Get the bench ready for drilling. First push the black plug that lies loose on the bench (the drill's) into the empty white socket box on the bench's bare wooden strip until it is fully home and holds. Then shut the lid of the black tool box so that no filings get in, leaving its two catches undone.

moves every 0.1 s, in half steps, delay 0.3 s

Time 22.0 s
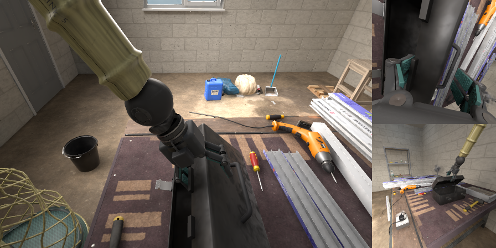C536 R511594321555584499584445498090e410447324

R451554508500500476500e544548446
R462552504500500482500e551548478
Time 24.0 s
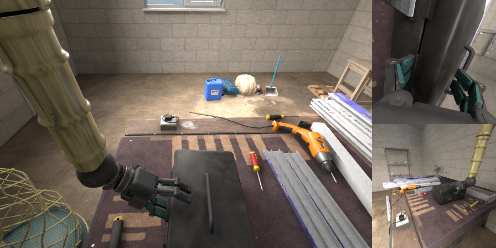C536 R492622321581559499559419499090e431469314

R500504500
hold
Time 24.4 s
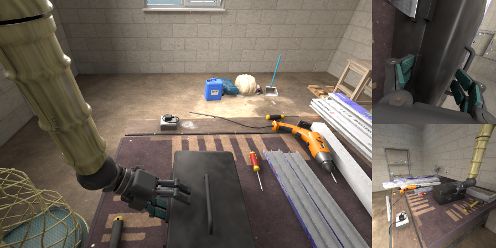C536 R492624321581559500559419499090e432470313

hold
hold
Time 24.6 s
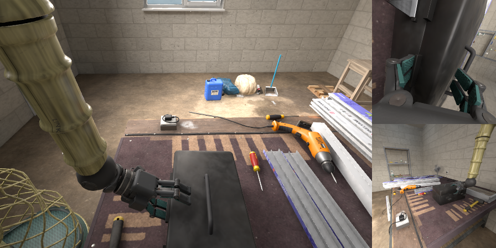C536 R492624321581559500559419499090e432471313

R498498499
hold
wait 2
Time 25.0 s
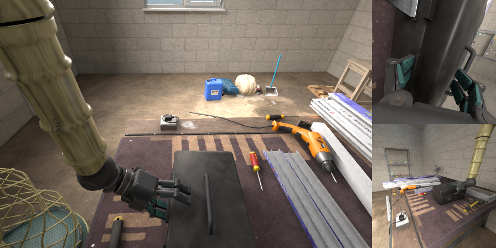C536 R492624321581559500559419499090e432471313

R484488500500500500522
R466474500
R452454501
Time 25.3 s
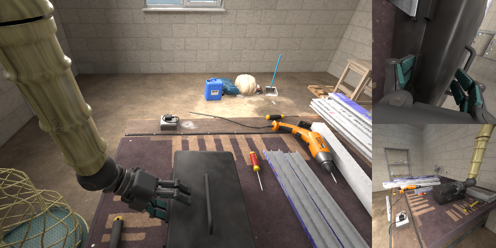C536 R492624321581559500559419499090e432471313

R445438502e453442552
R451426502e442430588
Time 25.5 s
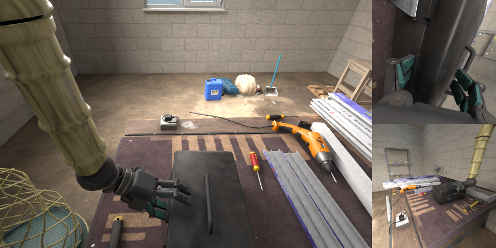C536 R491623320581559500559419499096e432470313

R463422503e433430590
R477434502e439444574
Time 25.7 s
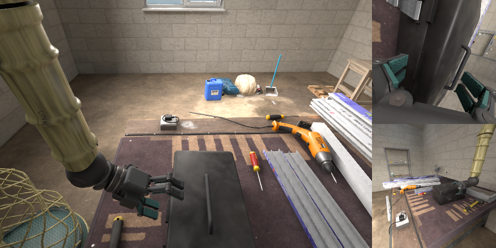C536 R486619320581559500559419499112e428465314

R484452500500502500500e453462563
R493476499e476482540
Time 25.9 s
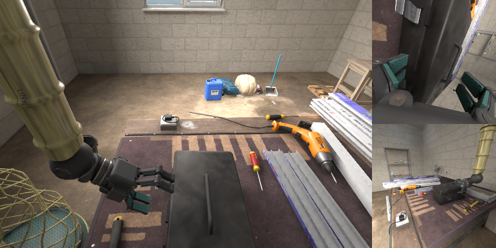C536 R480609321581559500559419500112e418454327

hold
hold
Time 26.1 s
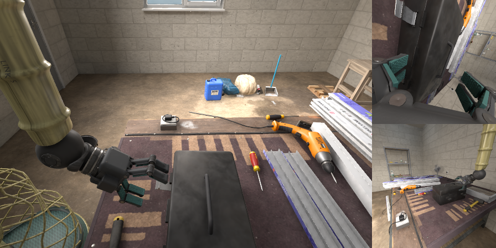C536 R477602321581559500559419499112e413449334

hold
hold
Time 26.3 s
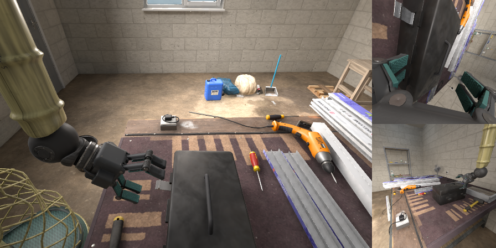C536 R477600321581559499559419499112e412448335

R499498502
hold
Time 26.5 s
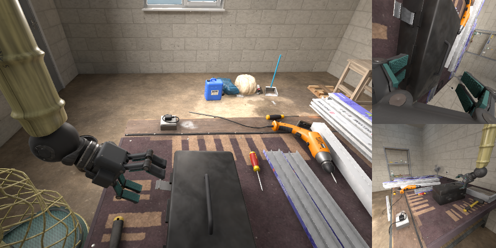C536 R477601321581559499559419499112e412448336

R502498501
hold
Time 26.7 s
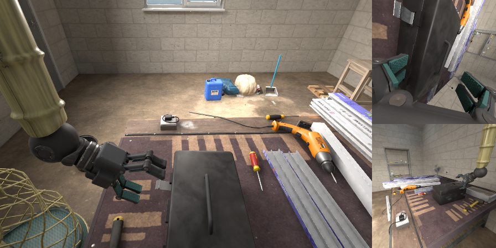C536 R477601320581559499559419499112e412449336

hold
hold
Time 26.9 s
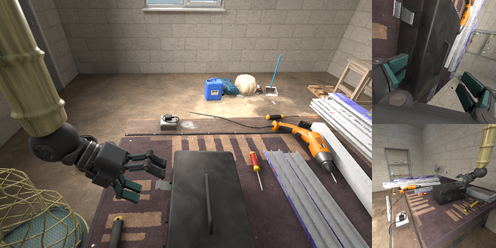C536 R477600321581559499559419499112e412448336

hold
hold
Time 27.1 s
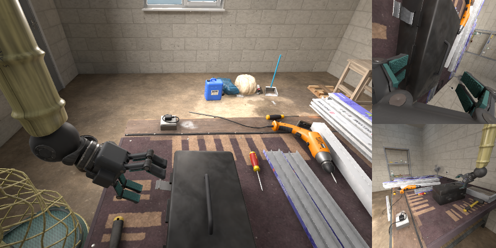C536 R477600321581559499559419499112e411448336

hold
hold
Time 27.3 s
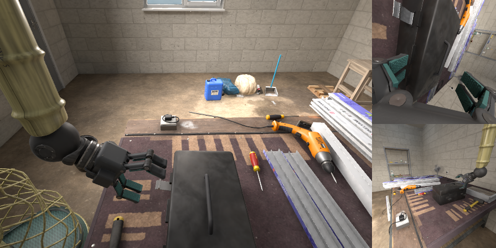C536 R477600321581559499559419499112e411448336

hold
hold
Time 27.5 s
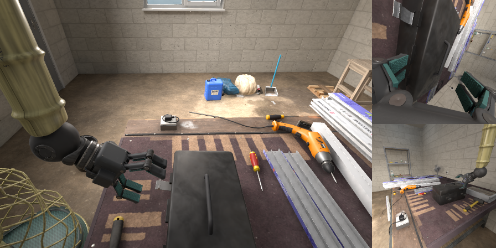C536 R477600321581559499559419499112e411448336

hold
hold
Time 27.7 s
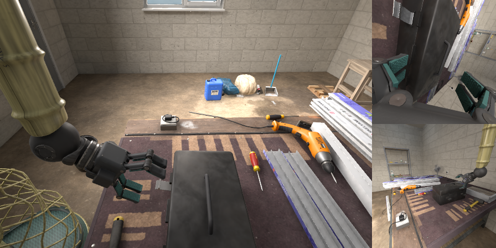C536 R477600321581559499559419499112e411448336

done
